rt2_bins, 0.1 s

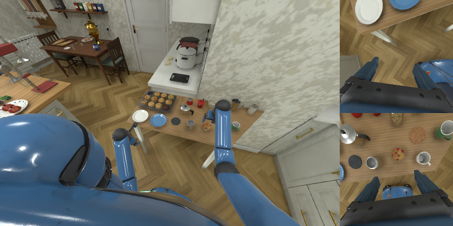R 642 -78 216, 24 5 -97, 11 -99 -2, 94. L 359 409 133, 34 15 -93, -31 -91 -26, 94. Base. Camera 102 28 872, 60 23 -77, 36 -93 0

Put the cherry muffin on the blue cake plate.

0 132 128 121 129 116 127 0 128 128 128 128 128 128 0 128 128 128
